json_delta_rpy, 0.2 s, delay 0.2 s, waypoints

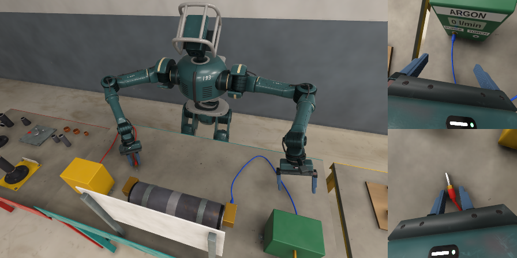R 506 -254 15, 35 22 -91, 52 -85 -1, 32. L 511 538 157, 42 25 -87, 3 -97 -26, 110. Base. Camera 988 319 918, -65 -27 -71, -31 95 -7

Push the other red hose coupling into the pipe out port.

{"right": {"position": {"x": -0.2, "y": 0.0, "z": 0.3}, "rotation": {"roll": -0.3, "pitch": -0.5, "yaw": 0.0}, "grip": 0.00}, "left": {"position": {"x": 0.0, "y": 0.0, "z": -0.1}, "rotation": {"roll": 0.3, "pitch": 0.3, "yaw": 0.1}}, "base": {"forward": -0.6, "left": -0.3, "turn_left": 0.0}}
